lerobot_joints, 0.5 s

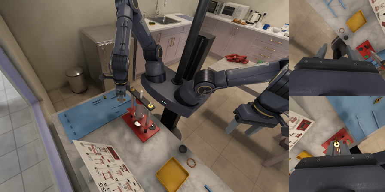R joints -15 35 13 102 -31 57 82, 431 -59 239, 1 0 -100, -59 -81 0, 17. L joints -56 -38 -53 107 -50 99 43, 253 441 365, 0 0 -100, 65 -76 0, 63. Torso joints 590. Base. Camera 713 362 762, -53 -48 -70, -73 67 9
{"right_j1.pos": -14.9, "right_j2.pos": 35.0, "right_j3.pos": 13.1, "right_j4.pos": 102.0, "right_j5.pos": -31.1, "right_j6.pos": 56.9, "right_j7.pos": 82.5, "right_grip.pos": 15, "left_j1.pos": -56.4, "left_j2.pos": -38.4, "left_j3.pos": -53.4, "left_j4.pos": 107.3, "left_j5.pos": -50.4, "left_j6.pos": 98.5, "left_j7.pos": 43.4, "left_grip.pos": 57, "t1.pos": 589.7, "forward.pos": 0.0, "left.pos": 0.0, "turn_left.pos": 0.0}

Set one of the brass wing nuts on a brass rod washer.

{"right_j1.pos": -23.9, "right_j2.pos": 37.2, "right_j3.pos": 21.4, "right_j4.pos": 92.3, "right_j5.pos": -29.2, "right_j6.pos": 69.8, "right_j7.pos": 71.7, "right_grip.pos": 10, "left_j1.pos": -56.4, "left_j2.pos": -38.5, "left_j3.pos": -53.5, "left_j4.pos": 107.4, "left_j5.pos": -50.5, "left_j6.pos": 98.5, "left_j7.pos": 43.4, "left_grip.pos": 57, "t1.pos": 589.9, "forward.pos": 0.0, "left.pos": 0.0, "turn_left.pos": 0.0}
